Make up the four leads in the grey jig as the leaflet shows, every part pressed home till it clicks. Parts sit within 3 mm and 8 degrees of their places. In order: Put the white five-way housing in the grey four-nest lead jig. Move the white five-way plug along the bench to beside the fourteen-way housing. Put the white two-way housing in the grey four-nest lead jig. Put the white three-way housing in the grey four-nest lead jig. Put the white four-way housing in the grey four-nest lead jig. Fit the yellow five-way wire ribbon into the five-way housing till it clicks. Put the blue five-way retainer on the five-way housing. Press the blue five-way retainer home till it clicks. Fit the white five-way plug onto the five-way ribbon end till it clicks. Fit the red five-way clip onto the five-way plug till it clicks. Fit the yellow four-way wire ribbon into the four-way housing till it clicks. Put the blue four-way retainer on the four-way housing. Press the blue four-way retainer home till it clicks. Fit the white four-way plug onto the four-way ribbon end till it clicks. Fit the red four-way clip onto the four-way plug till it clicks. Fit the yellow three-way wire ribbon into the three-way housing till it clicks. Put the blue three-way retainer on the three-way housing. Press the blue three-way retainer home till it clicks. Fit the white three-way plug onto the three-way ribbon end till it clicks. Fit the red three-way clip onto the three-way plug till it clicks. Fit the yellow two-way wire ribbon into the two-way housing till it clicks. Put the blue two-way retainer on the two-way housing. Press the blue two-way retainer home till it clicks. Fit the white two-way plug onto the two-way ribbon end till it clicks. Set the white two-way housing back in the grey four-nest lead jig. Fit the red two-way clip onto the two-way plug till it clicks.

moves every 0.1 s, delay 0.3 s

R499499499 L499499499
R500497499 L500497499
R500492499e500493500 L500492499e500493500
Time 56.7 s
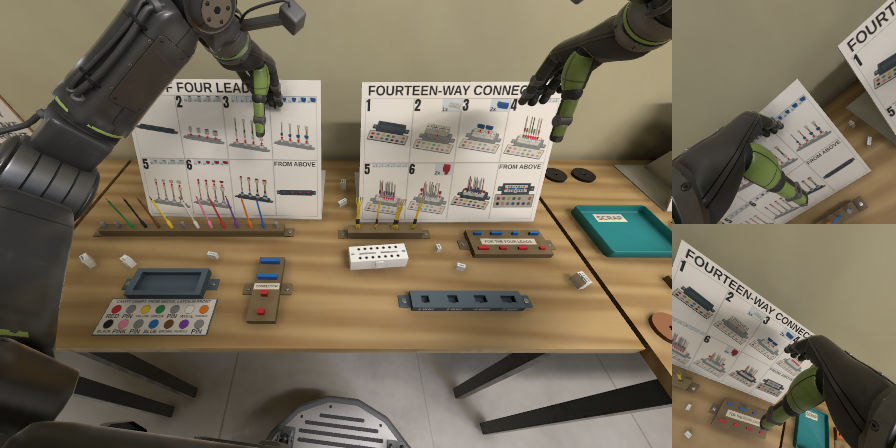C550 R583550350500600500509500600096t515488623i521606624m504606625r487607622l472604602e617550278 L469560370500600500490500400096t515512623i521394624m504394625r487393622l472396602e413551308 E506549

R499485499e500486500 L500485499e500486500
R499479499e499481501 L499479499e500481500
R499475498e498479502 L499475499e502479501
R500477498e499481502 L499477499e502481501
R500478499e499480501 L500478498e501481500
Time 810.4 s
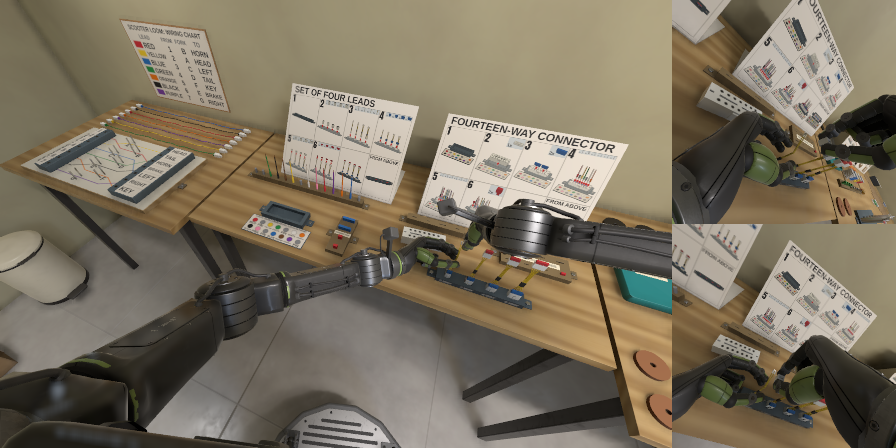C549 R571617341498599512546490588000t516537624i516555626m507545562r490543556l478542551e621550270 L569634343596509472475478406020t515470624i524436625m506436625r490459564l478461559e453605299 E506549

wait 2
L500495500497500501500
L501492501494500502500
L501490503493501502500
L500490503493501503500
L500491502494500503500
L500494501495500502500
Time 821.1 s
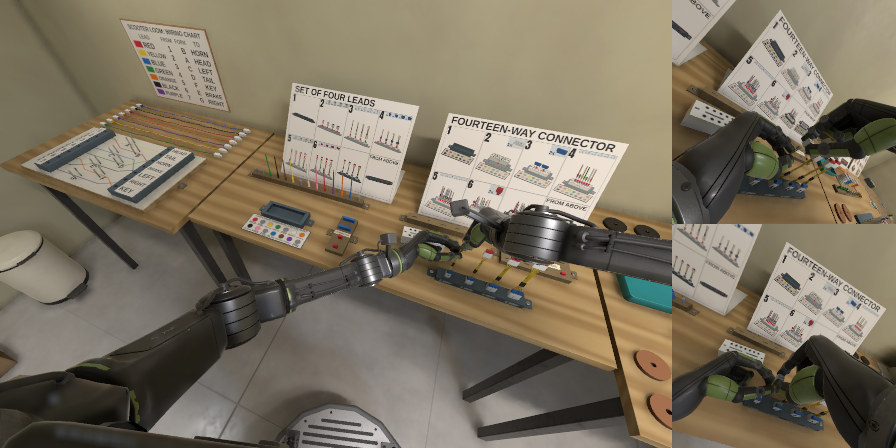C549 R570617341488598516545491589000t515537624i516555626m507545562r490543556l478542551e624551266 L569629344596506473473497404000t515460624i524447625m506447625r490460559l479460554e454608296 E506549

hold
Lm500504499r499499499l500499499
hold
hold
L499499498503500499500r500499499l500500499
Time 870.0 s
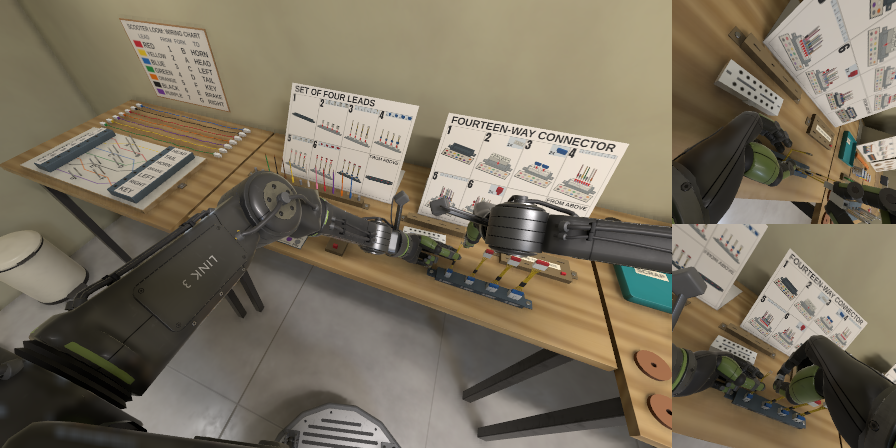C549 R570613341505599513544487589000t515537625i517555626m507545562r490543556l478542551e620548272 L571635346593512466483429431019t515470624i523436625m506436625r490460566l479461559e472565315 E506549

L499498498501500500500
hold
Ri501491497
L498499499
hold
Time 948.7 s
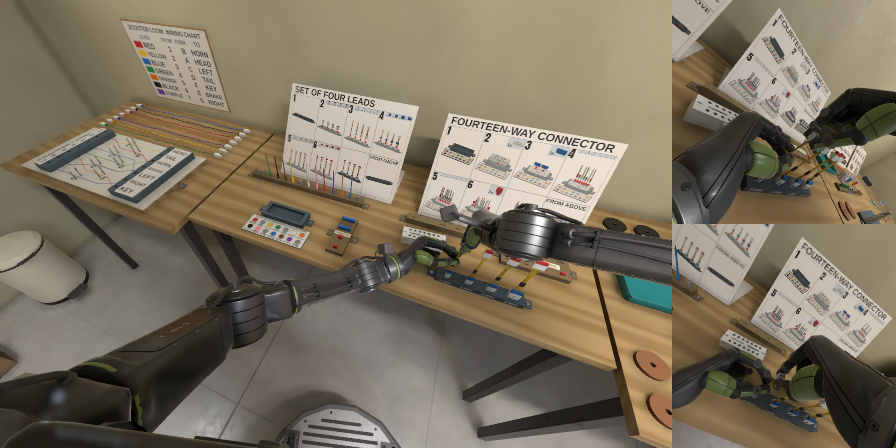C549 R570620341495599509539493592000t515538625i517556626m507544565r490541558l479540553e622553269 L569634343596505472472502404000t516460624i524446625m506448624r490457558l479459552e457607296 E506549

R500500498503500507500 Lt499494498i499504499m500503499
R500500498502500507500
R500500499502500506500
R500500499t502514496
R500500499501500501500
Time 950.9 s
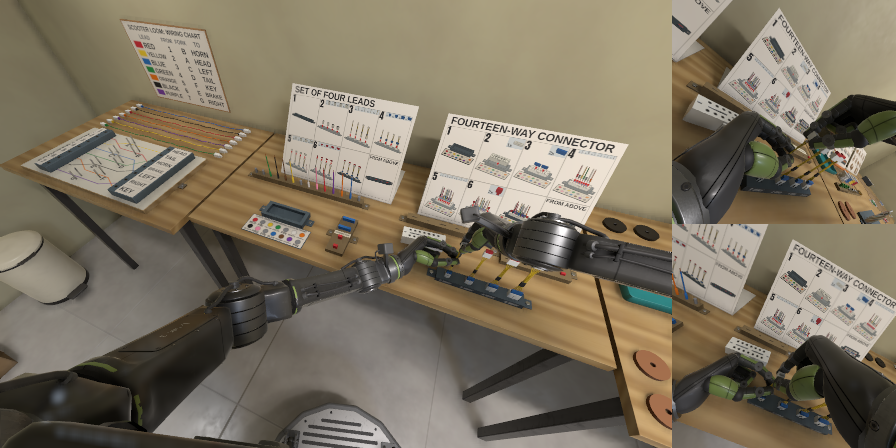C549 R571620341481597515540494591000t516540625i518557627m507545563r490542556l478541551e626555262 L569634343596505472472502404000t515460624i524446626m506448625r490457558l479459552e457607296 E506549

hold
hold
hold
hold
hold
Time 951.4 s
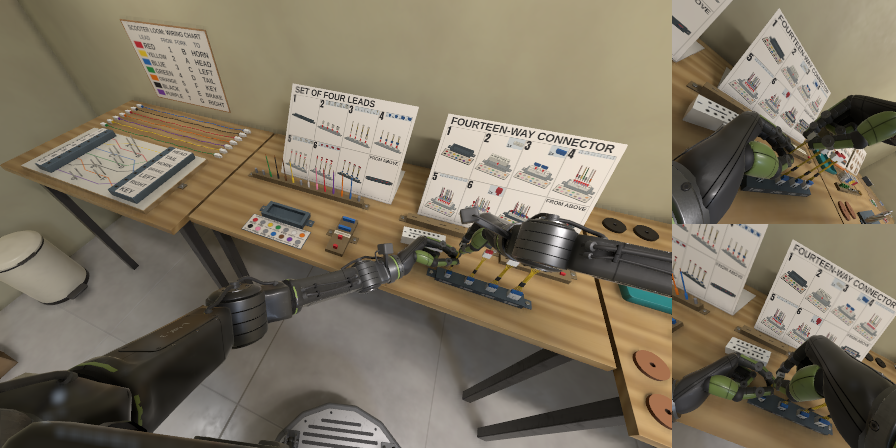C549 R571621341481597515540494591000t516539625i518556627m507545563r490542556l478541551e626554262 L569634343596505472472502404000t515460624i524447626m506448625r490457558l479459552e457607297 E506549

R498501499498501497500
R497501499497502494500
R497501500497502493500 Lt501495499m500503498
R497501500497501492500t504517494
R497501499496501492500
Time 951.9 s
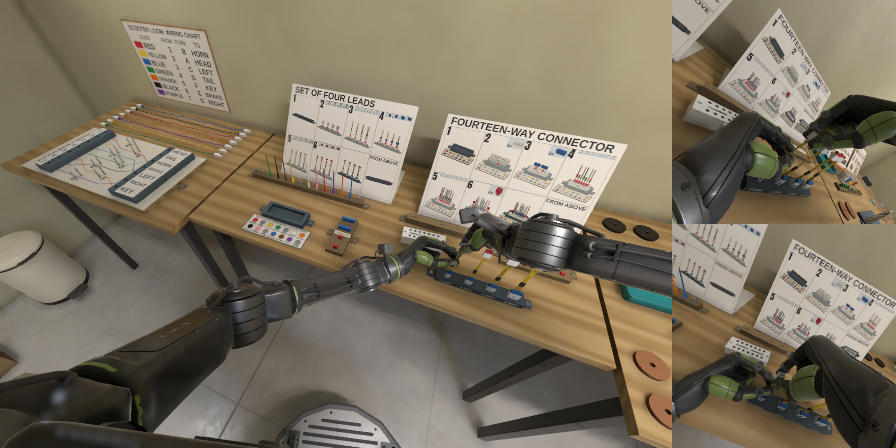C549 R571621341483597514541494591000t516539625i518556627m507545563r490542556l478541551e625554263 L569634343596505472472502404000t515460624i524447626m506448625r490457558l479459552e457607297 E506549

R498501499497501493500
R499501499498501496500
hold
R499501498
hold
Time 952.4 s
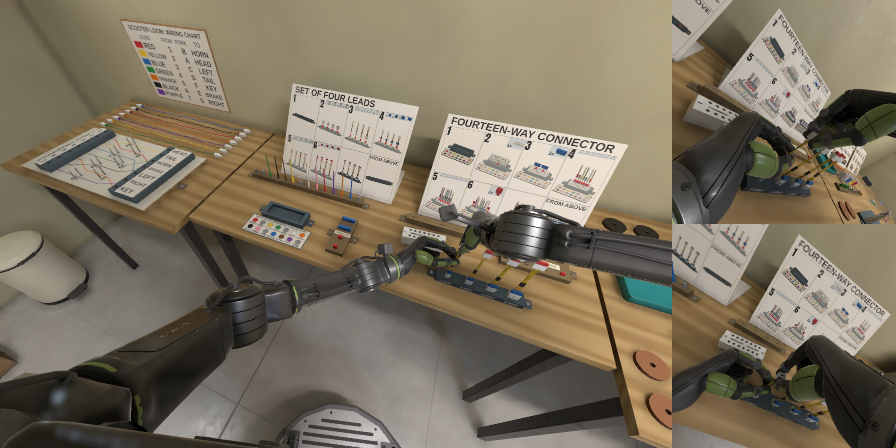C549 R570621341497600509542493590000t517539625i518556627m507545563r490542556l478541551e621553270 L569634343596505472472502404000t516461625i524447625m506448624r490457558l479459552e457607296 E506549

hold
hold
hold
hold
R499502499500501500500t504522491i502477490
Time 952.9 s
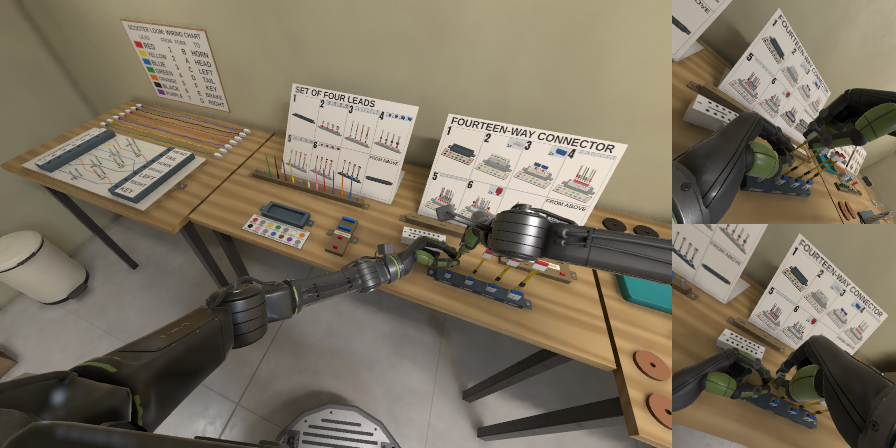C549 R570621341497600509542493590000t517539625i518556627m507545563r490542556l478541551e621553270 L569634343596505472472502404000t516461625i524447625m506448624r490457558l479459552e457607296 E506549

R499502499500502500500t504524490i502476489
R500503499500503500500
Lt500493498i499503499
R499503499499502499500
R499504498
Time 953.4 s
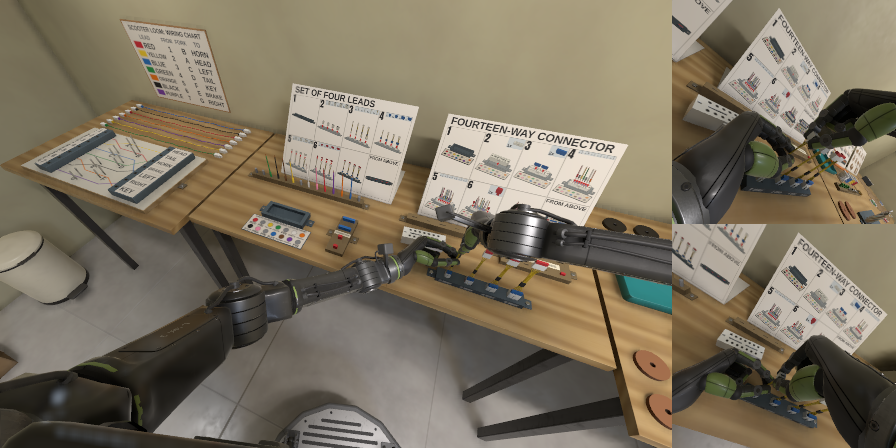C549 R570621341497600509544493590000t517539625i516556626m507545563r490542556l478541551e621553271 L569634343596505472472502404000t516461625i524447625m506448624r490457558l479459552e458607296 E506549

hold
hold
hold
hold
hold
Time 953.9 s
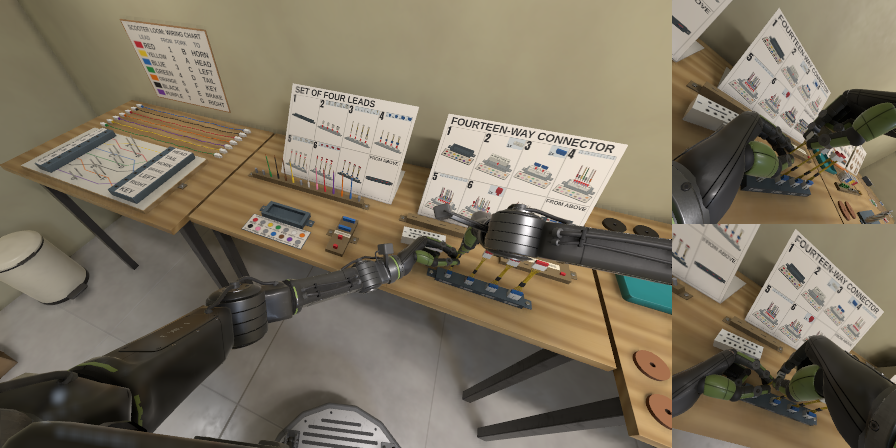C549 R571621341498600509546493588000t517539625i516556626m507545563r490542556l478541551e621554271 L570634343596505472472502404000t515460624i523446626m506448624r490457558l479459552e458607296 E506549

hold
R499503499500498500500t504530486i506471485
R499503499500497500500t504531485i506469484
R500503498499498500500
hold
hold
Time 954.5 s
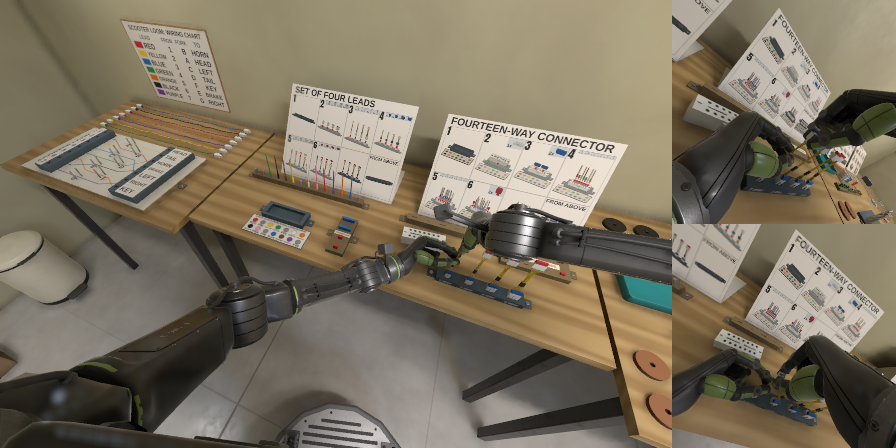C549 R571621342498600509545493589000t517539625i516556626m507545563r490542556l478541551e621554271 L570634343596505472472502404000t515460624i523446626m506448624r490457558l479459552e458607297 E506549

R499503499500500500500
hold
R499503498
hold
R500504498500499501500
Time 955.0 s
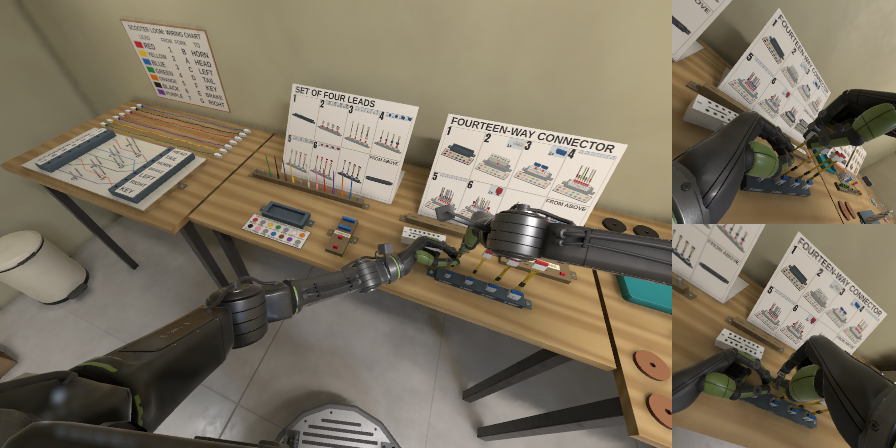C549 R571621342497600509543493590000t517539625i516555626m507545563r490542556l478541551e621554271 L570634343596505472472502404000t515460624i523446626m506448624r490457558l479459552e458607297 E506549

R500505498500498502500t502531485
R500505497500498502500
R500506497500498502500
hold
hold
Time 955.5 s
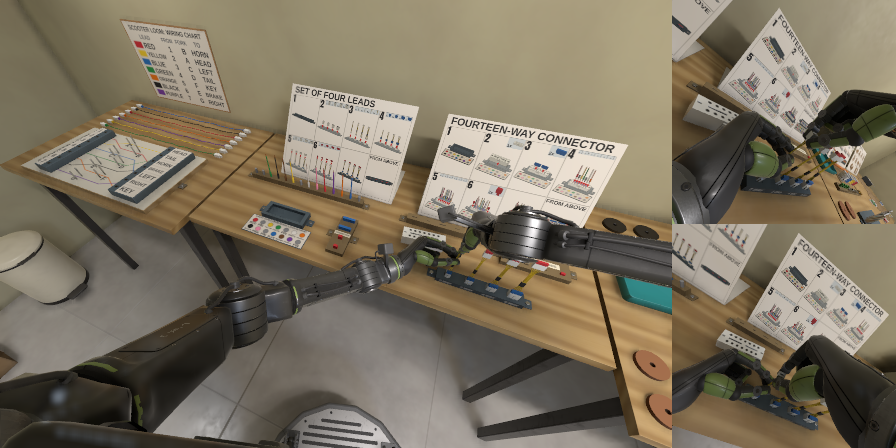C549 R571621342496599510542493590000t517539625i516556626m507545563r490542556l478541551e622554269 L570634343596505472472502404000t515460624i523446626m506448624r490457558l479459552e458607297 E506549

Li498508497m500500501
Lt499492497i498510497m500499501r500500499
Lt499491496i498510496l500500499
Lt499492497m500501499r500500498
Li499509497
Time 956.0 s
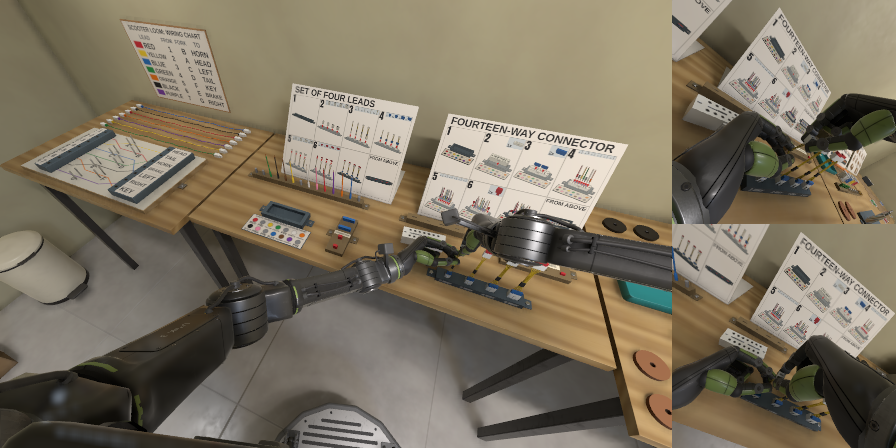C549 R571623341494599510540494591000t517539625i516555626m507545563r490542556l478541551e623554268 L570634343596505472472502404000t516460625i524443627m506450623r490457558l479459552e458607296 E506549

Li499508497
hold
Li498509496
hold
hold
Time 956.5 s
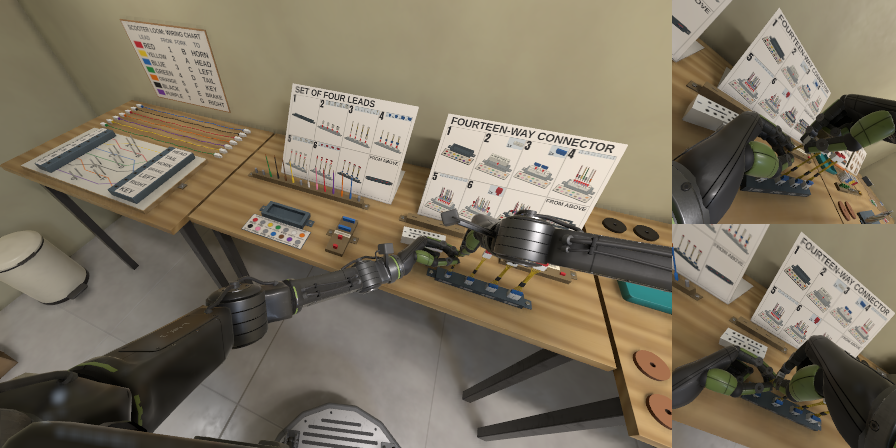C549 R571623341494599510540494591000t517539625i516555626m507545563r490542556l478541551e623554268 L570634343596505472472502404000t516459624i525444626m506450623r490457556l478459551e457607296 E506549

hold
R500499500t501527488i505473487r500501499
R500498500t500523491i504476490
Rt500521492i504479491
R499497500t500519493i503480492
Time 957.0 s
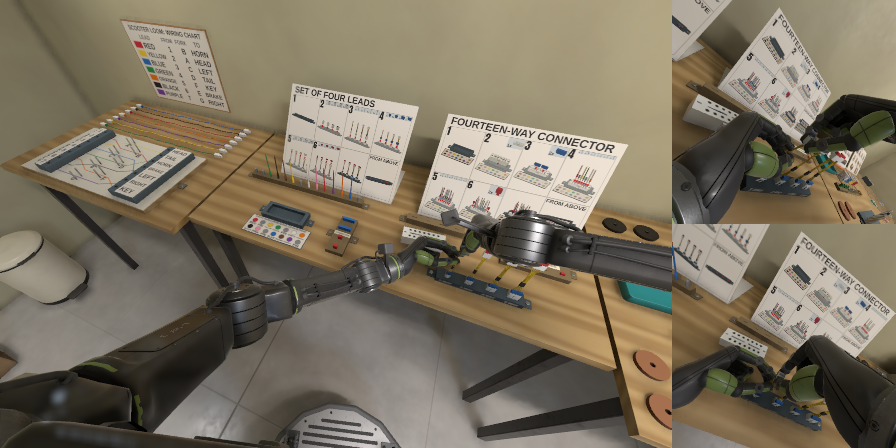C549 R571623341494599510540494591000t517539625i516555626m507545563r490542556l478541551e623554268 L570634343596505472472502404000t516459624i525444626m506450623r490457556l478459551e457607296 E506549

R499497499t501518494i503482493 Li498509497m500499500
Rt501517494i503483494
Ri502484494
R499498500t500516494 Lm500501500
Ri503485494
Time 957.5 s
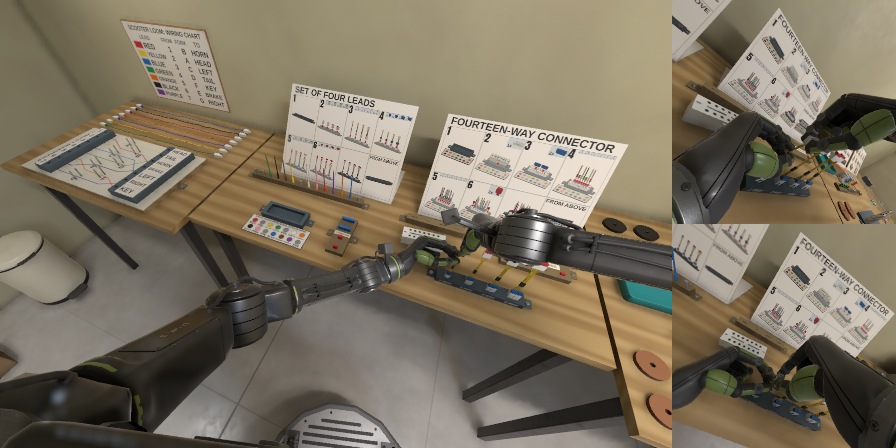C549 R571622341494599510541494591000t516538625i517555626m507545563r490543556l478541551e623554268 L570634343596505472472502404000t516459624i525444626m506449623r490457556l478459551e457607296 E506549

hold
Rt500516495
hold
Rt500515495i502486495
hold
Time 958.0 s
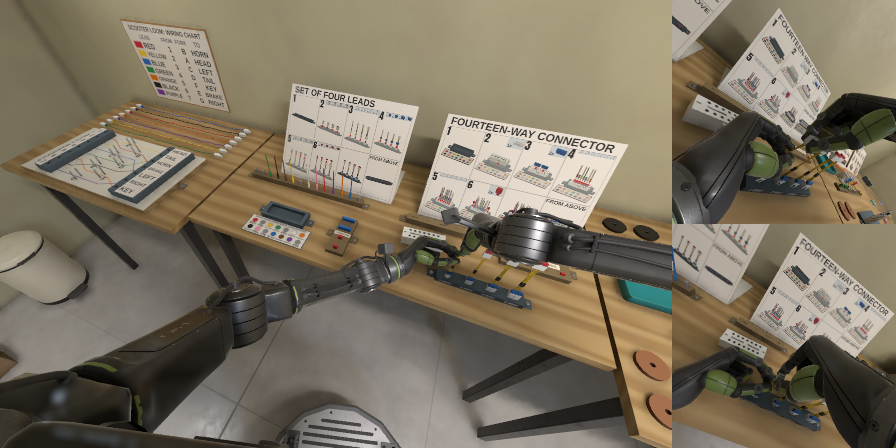C549 R571622341494599510541494591000t516538625i517555626m507545563r490543556l478541551e623554268 L570634343596505472472502404000t516459624i525444626m506450624r490457556l478459551e457607296 E506549

hold
hold
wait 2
R499498499
R499497500
R499496500
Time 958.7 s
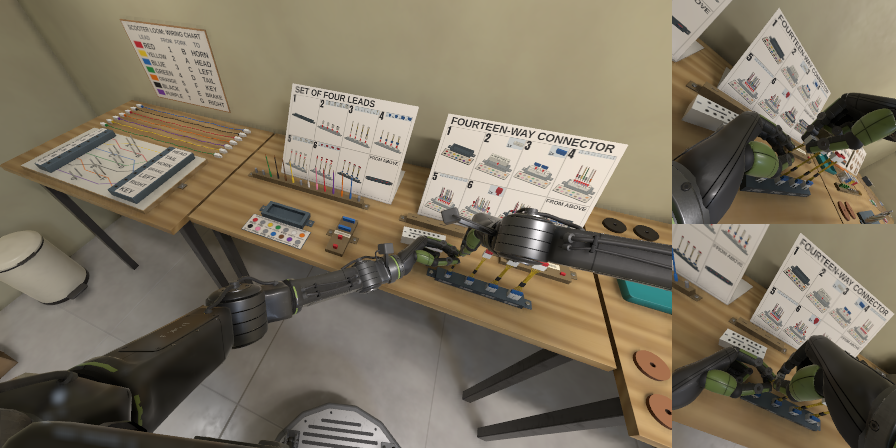C549 R571622341494599510541494591000t516538625i516556626m507545563r490543556l478541551e623554268 L570634343596505472472502404000t516459624i525444626m506450624r490457556l478459551e457607296 E506549

hold
R499498499
hold
hold
hold
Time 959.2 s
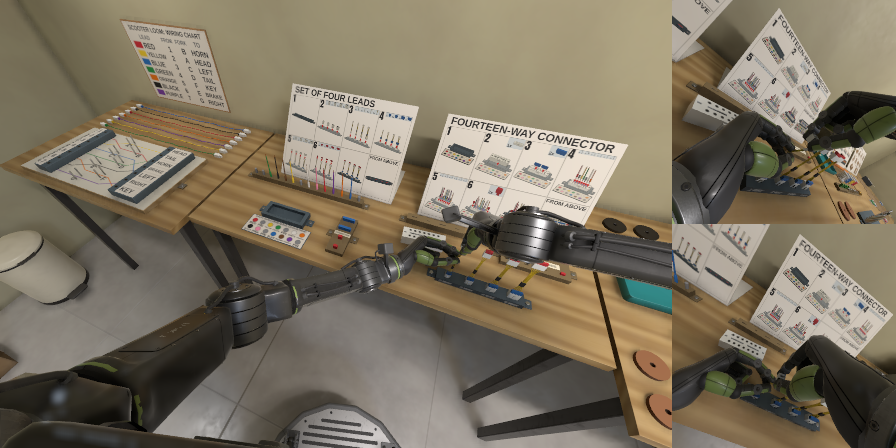C549 R571621341494599510541494591000t515538625i516556626m507545563r490543556l478541551e623554268 L569634343596505472472502404000t517459624i525445626m506450624r490457556l478459551e457607296 E506549

Rt503515495
hold
hold
R499496500t503514495i502487495
R499494500t502513496i502488496e500494501
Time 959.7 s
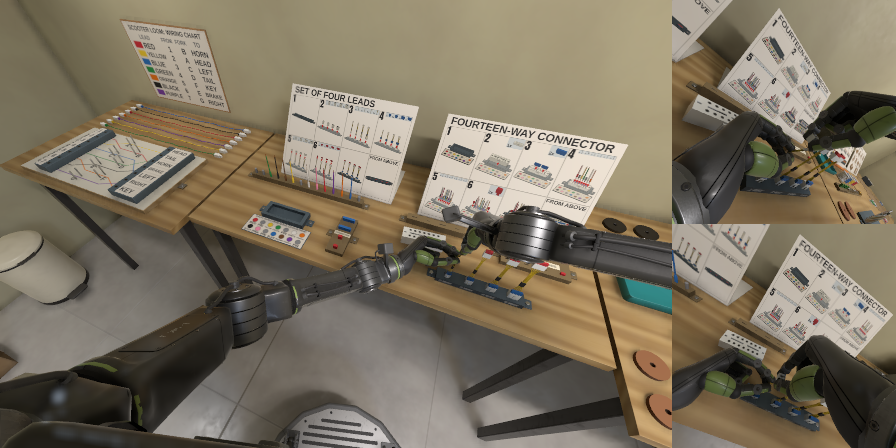C549 R571621341494599510541494591000t515538625i516556626m507545563r490543556l478541551e623554268 L569634343596505472472502404000t517459624i525445626m506450624r490457556l478459551e457607296 E506549

R499492499t502512496
R498492499i501489496
R499494499
R499497499t501511497
Rr500500501
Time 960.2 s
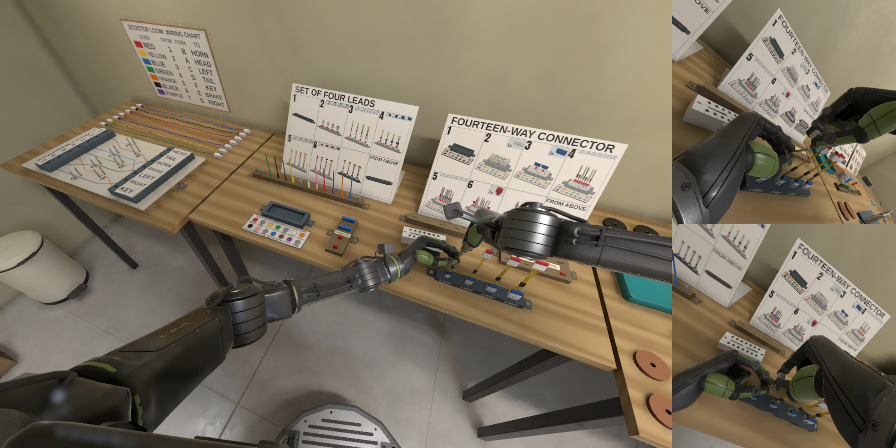C549 R571618341494599510541493591000t515538625i516556626m507545563r490543556l478541551e623552268 L569634343596505472472502404000t517459624i525446626m506450624r490457556l478459551e457607296 E506549

Ri502489497m500500501 Lt497494498
hold
Rl500500501
hold
hold
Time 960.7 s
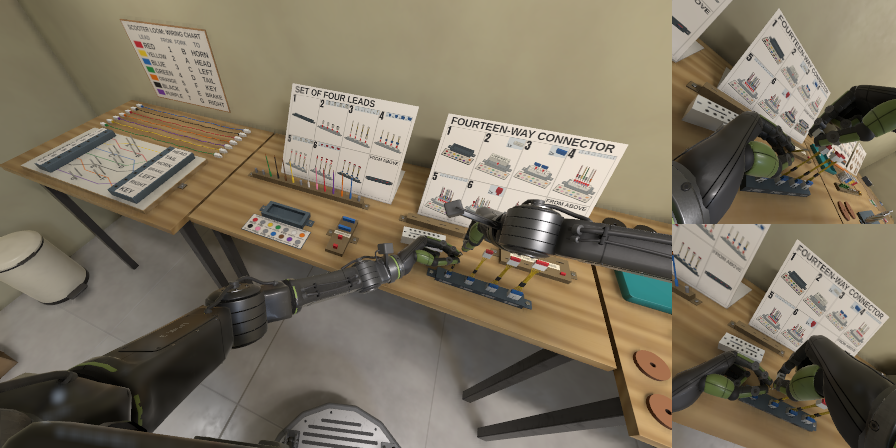C549 R571618341494599510541494591000t515539625i516557627m507545563r490543556l478541551e623551268 L569634343596505472472502404000t516459624i525446625m506450624r490457556l478459551e457607296 E506549

Lt497496498i498506498
Lt497497499i498505499m500499501r500500501
Lt497498499i498504499r500500502l500500501
Lt497499500m500498501r500501502l501501502
Lt499498499i499503498r500501503l501501503
Lt499498499i500503499
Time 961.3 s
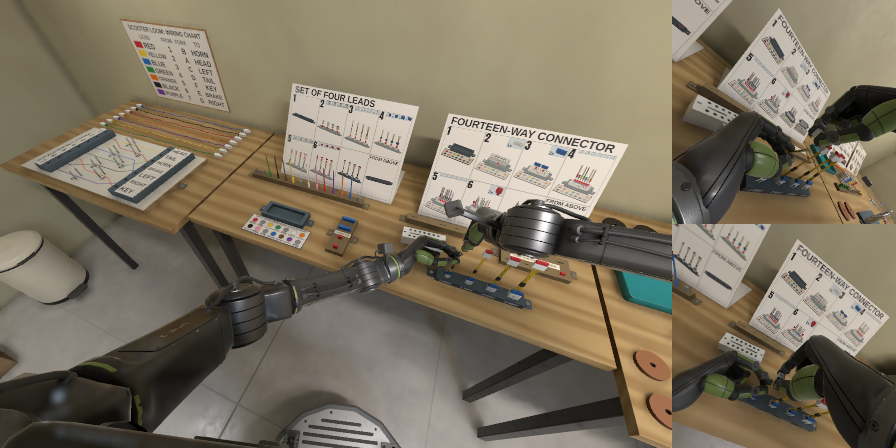C549 R571618341494599510541494591000t515538625i516557627m507545564r490543557l478541552e623551268 L569634343596505472472502404000t516459624i524445626m506449624r490458557l478459551e457607297 E506549

Lr500501502l500501502
Lt498499500r500500502
Lt499499500i499502499r500500501l500500501
Lt500499500i500501500l500499500
Lt500500499i500499500m500499500r500500499l500499499
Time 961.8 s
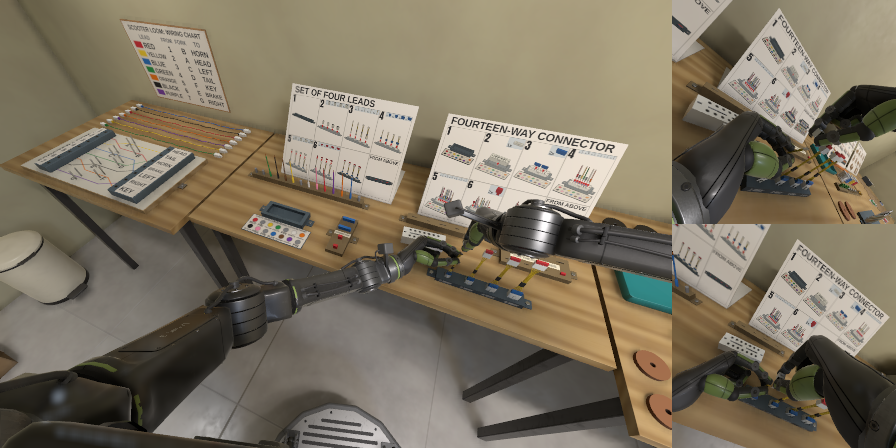C549 R571618341494599510540494591000t515538625i516557627m507545564r490543557l478541552e623551268 L569634343596505472472502404000t516460624i524445626m506447625r490459560l479460555e457607296 E506549

Lt500503500i500497500m500496500
Lt499505500i500494500m500494500
Lt498513500i500488499m500488500r500500502l501501502
Lt499510500i499491499r500501503l501502503
Lt499506500i499495499r500502503l501501504
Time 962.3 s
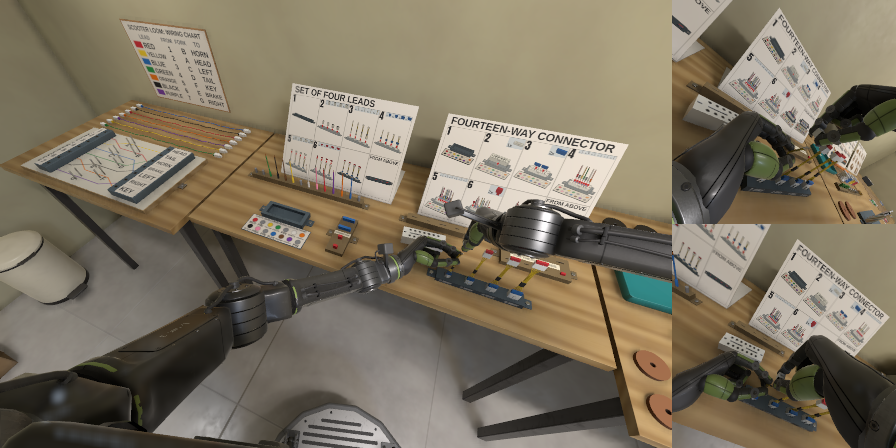C549 R571618341494599510540494591000t515538625i516557627m507545564r490543557l478541552e623551268 L569634343596505472472502404004t517462624i524443626m506445625r490459560l478459554e457607296 E506549

Rt502510496r500499500l501500500 Lr500501503l500500502
Li500501500l500500502
hold
Lr500499501
hold
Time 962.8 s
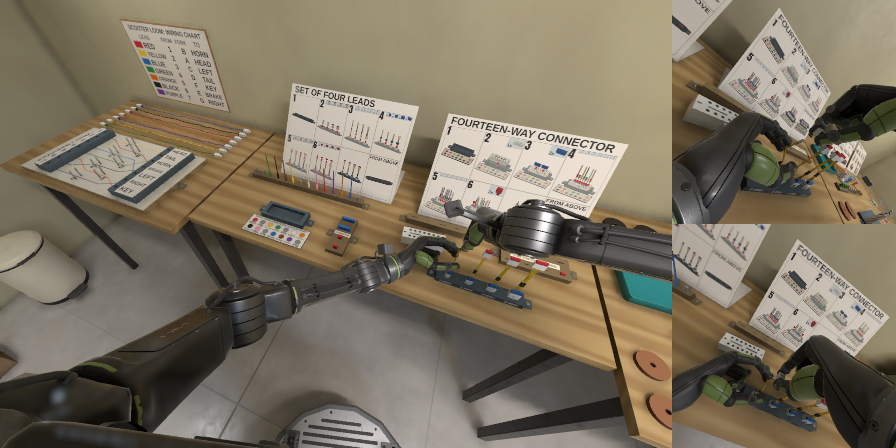C549 R571618341494599510540494591000t515538625i516556627m507545564r490543557l478541552e623551268 L569634343596505472472502404024t515473624i523433625m506434625r490460564l479461558e457607296 E506549

Lr500500501
hold
L499499500
L500499502
L501498505499500501500
L501498504495500503500
L500499503490500504500
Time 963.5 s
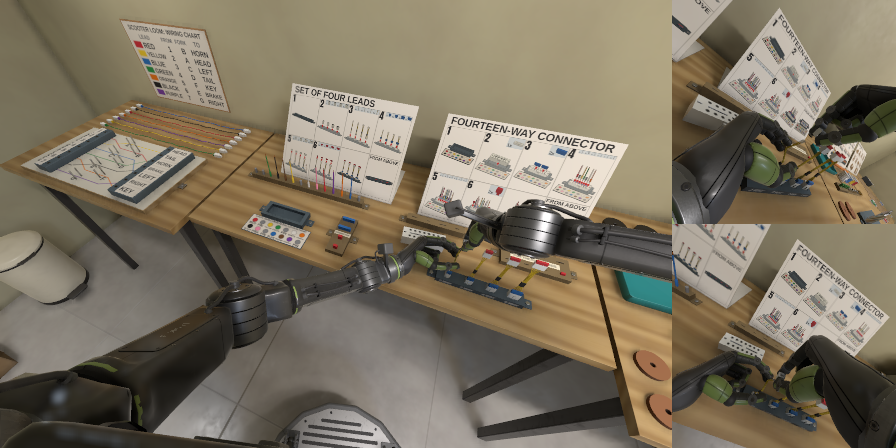C549 R571618341494599510541494591000t516538625i516556627m507545564r490542557l478541552e623551268 L569634343596505472472502404024t515473624i523434625m506434625r490460566l479461559e457607296 E506549

L499499502487499505500
L500498502486500506500
L500499500485500506500
L499500500485500507500
L498501499484500507500
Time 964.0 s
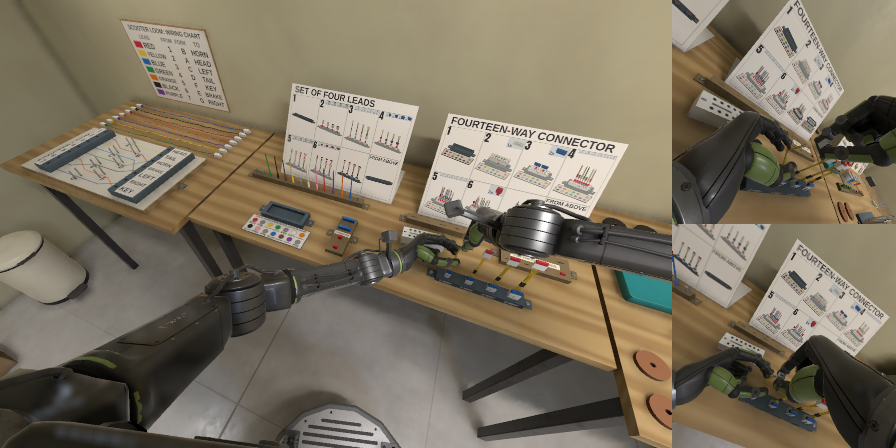C549 R571618341494599510541494591000t516538625i516556627m507545564r490542557l478541552e623551268 L570634346596507472473485405024t515473624i523434625m506434625r490460566l479461559e457603300 E506549

L499500499484500507500
L499500498484500507500
L499500498485500507500
L498501499485500507500
L498500499485500507500
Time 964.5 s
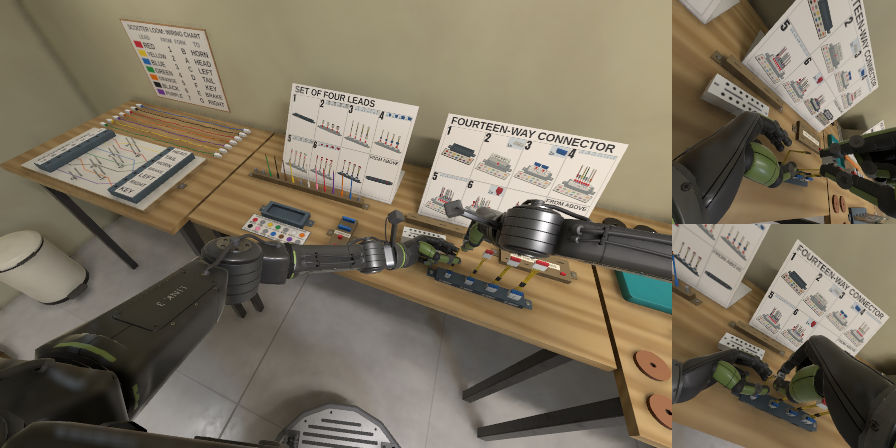C549 R571618341494599510540494591000t516538625i516556627m507545564r490542557l478541552e623551268 L571635346595510469477454414024t515473624i523434625m506434625r490460566l479461559e456592309 E506549

L498499500491500505500
hold
hold
L498498498
hold
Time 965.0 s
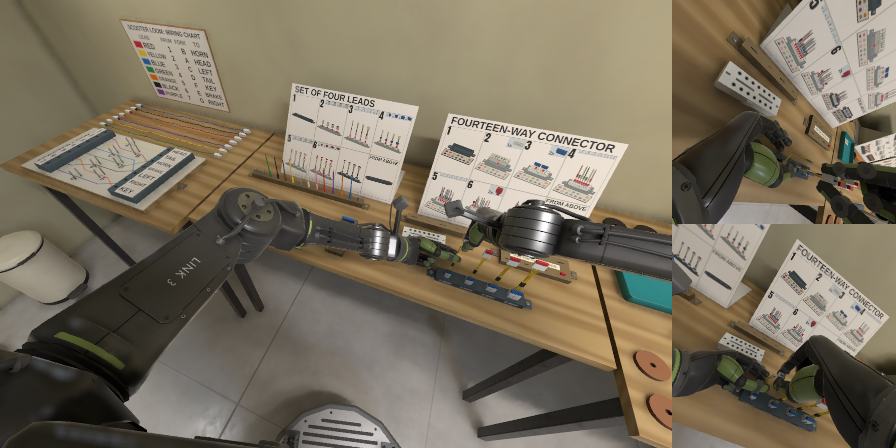C549 R571618341494599510541494591000t516538625i516556627m507545564r490542557l478541552e623551267 L571636346594512467483434427024t515473624i523434625m506434625r490460566l479461559e464572315 E506549

hold
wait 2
L500499498500500499500
L500498498
L500498498
hold
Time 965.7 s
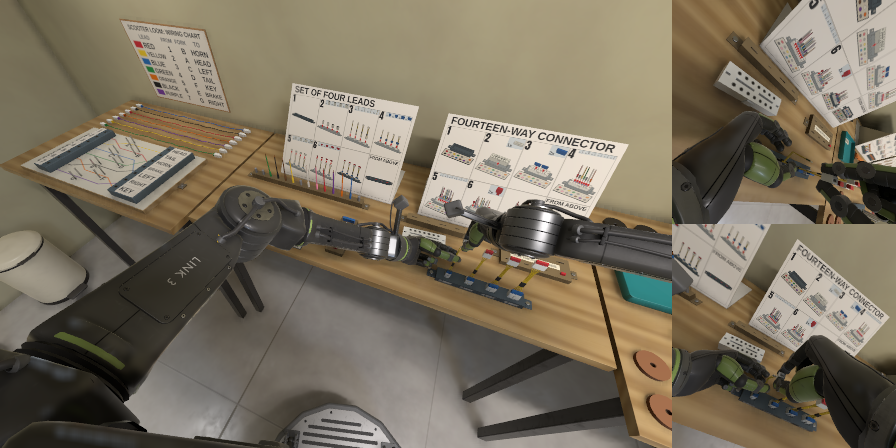C549 R571618341494599510540494591000t516538625i516556627m507545564r490542557l478541552e623551267 L570636346594512467483434427024t515473624i523434625m506434625r490460566l479461559e464572316 E506549

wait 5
Lt500495500i500504500m500504500
hold
Li500504500m500504500
Lt500496500i500504500m500504500
Lt500496500i500504500m500504500
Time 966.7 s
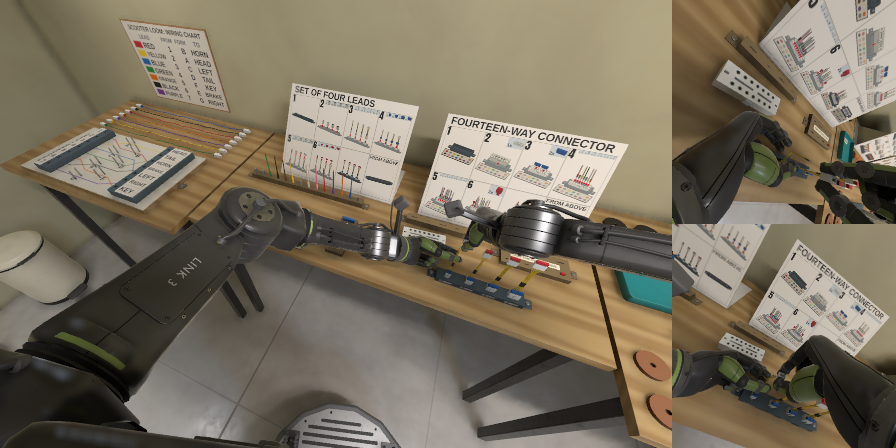C549 R571618341494599510540494591000t516538625i516556627m507545564r490542557l478541552e623551267 L571635345594512467483434427019t515470624i523436625m506436625r490460566l479461559e465573315 E506549

Rt501509498 Lt500496500i500504500m500504500
Lt500496500i500505500m500504500
Lt500496500i500505500m500504500
Lt500496500i500505500m500504500
Lt499501500i500501500m500504500
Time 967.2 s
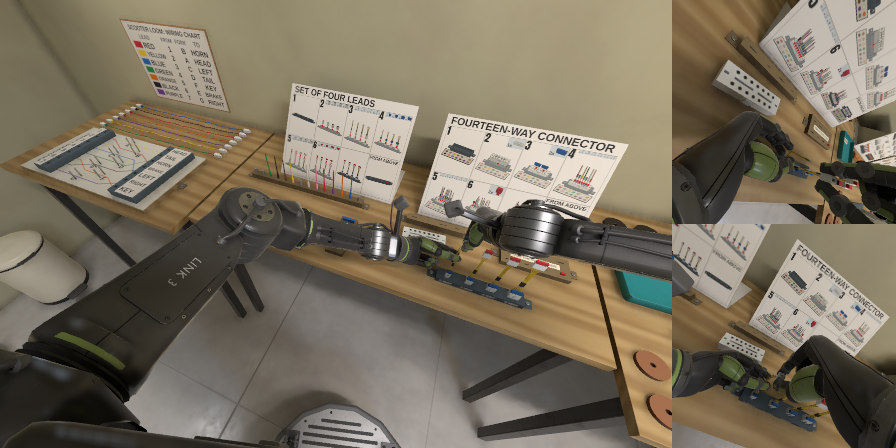C549 R571618341494599510540494591000t516538625i516556627m507545564r490542557l478541552e623551267 L571635345594512467483434427007t515464624i523442625m506442625r490460566l479461559e465573315 E506549

Lt499499499i500501499m500502500
Lt500494498i499503499m500500499r500500499
Lt501489497i499505499m500501499r500500497l500500498
Li499505498l501500497
Li499506498m500503499r500500497
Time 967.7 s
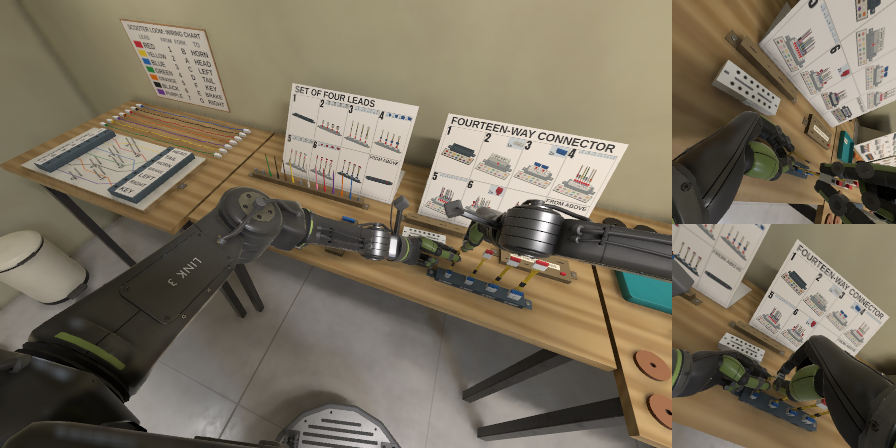C549 R571618341494599510540494591000t516538625i516556627m507545564r490542557l478541552e623551267 L571635345594512467483434427002t515463624i524445625m506448625r490460566l479461559e465573315 E506549

Lt500492497r500500497l501499497
Lr500500497
Lt499492497r500500497l500500498
Li499504498r500500497l500500498
hold
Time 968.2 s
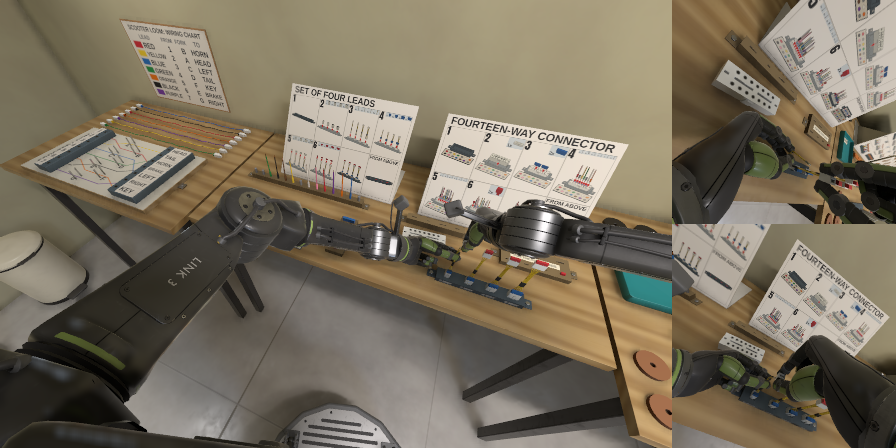C549 R571618341494599510540494591000t516538625i516556627m507545564r490542557l478541552e623551268 L571635345594512467483434427000t516461624i524447625m506447624r490460562l479461555e465572315 E506549

Lr500499498l500499498
hold
hold
Lr499499499l500499499
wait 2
L499498497505500497500r500499499l500499499
L499498496511501495500
L498498497514500494500
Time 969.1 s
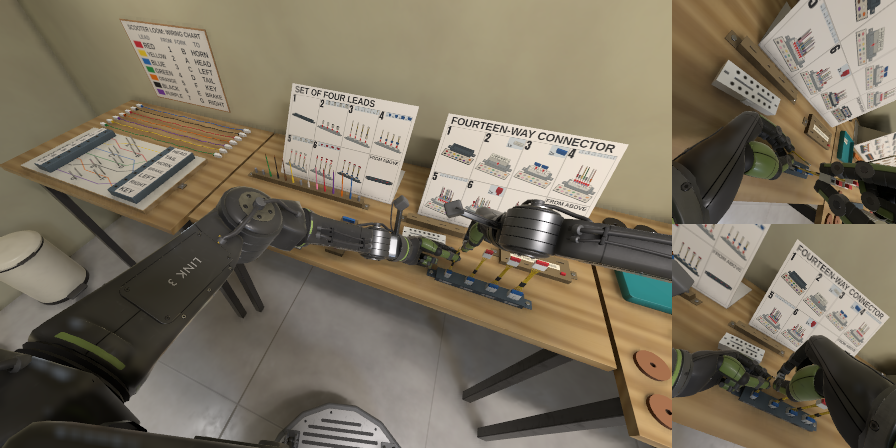C549 R571618341494599510540494591000t516538625i516556627m507545564r490542557l478541552e623551268 L571635345594512467483434427000t516461624i524447625m506448624r490459557l478459551e465572315 E506549

L498497497514500494500
L498497497514500494500
L498497498514500494500
L498498498513499494500
L498498498513499494500
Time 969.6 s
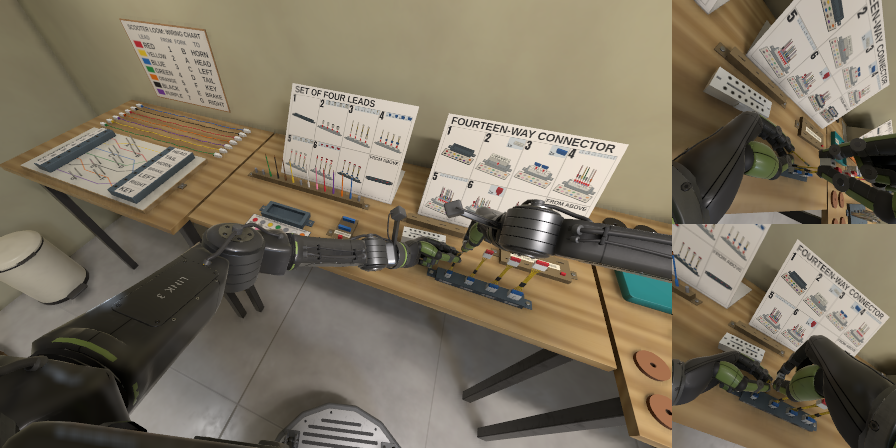C549 R571618341494599510540494591000t516538625i516556627m507545564r490542557l478541552e623551267 L571635344594510469476455414000t515460624i524447625m506448624r490458556l478458551e456590310 E506549

L498498497514500494500
L498497497514500493500e503521482
Rt502511497 L498498497513500493500
L498499497513500494500m499503498r500499500
L498498497513500494500
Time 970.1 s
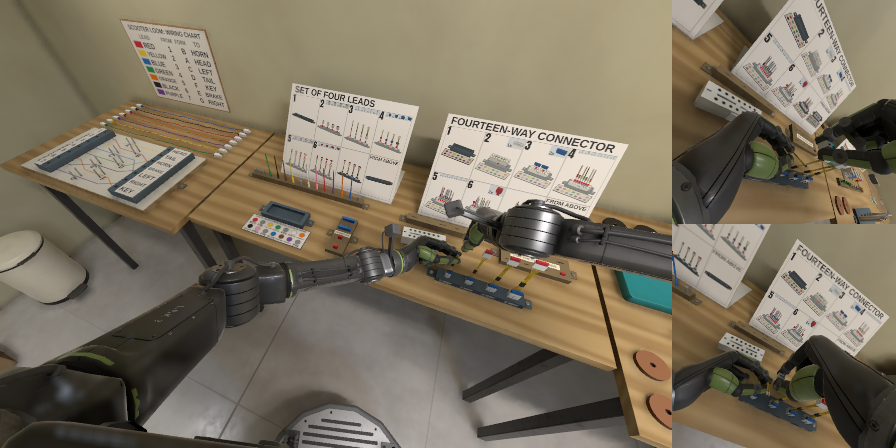C549 R571618341494599510541494591000t516538625i516556627m507545564r490542557l478541552e623552268 L570634344595508471473481406000t515460624i523447625m506448625r490458556l478458551e455603301 E506549

L498499496512499495500
L498498497508499497500
hold
L499499499500500499500
hold
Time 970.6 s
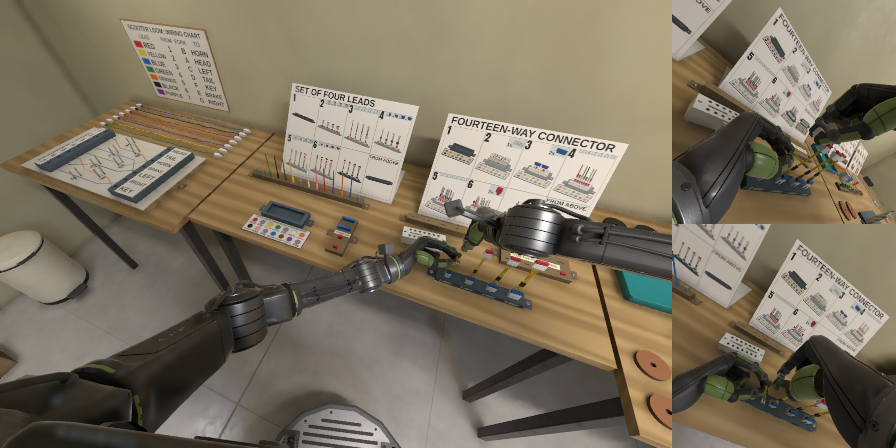C549 R571618341494599510541494591000t516538625i516556627m507545564r490542557l478541552e623551268 L569634343596505473473504404000t515460624i523447625m506448624r490457556l478458551e457609294 E506549

hold
hold
hold
L499498500
hold
L500498500
